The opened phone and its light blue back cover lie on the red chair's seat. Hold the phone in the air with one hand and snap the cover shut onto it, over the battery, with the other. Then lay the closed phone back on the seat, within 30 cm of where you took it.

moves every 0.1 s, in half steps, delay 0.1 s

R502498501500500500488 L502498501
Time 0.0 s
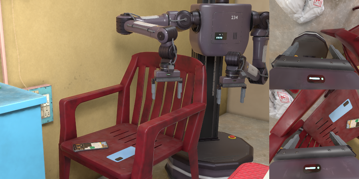C514 R535597611500600500401500483110e487515663 L616608630500600500401500484110e672586693

R490504502500502500500
R475512503500506500500
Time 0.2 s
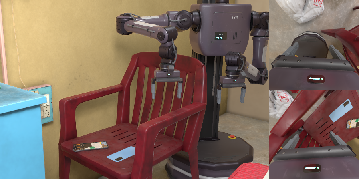C514 R535597611500600500401500484110e487515663 L616608630500600500401500484110e672586693

R455528502503518500500
R436546497506532499500
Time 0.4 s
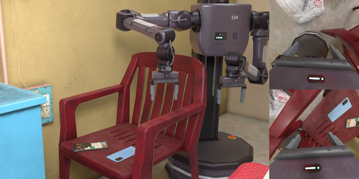C514 R530601611500600501400500490098e487508664 L616608630500600500401500484110e672586693

R419558492507544501500
R411562490507550503500
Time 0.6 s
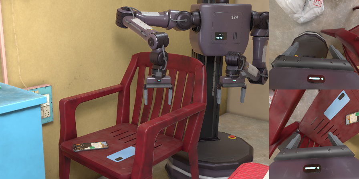C514 R521607610501600504400500507098e487507664 L616608630500600500401500484110e672586693

R405564490506554505500
R404564492503558505500
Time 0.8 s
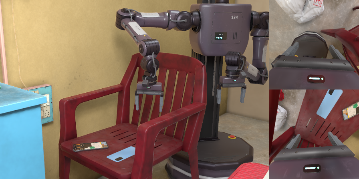C514 R510615608500600507404498528098e487511664 L616608630500600500401500484110e672586693

R403562494502560507500
R404558495501558506500
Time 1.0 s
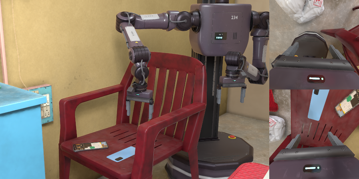C514 R502621608500600508410496544098e487513664 L616608630500600500401500484110e672586693

R406556496498558506500
R404556498495558509500
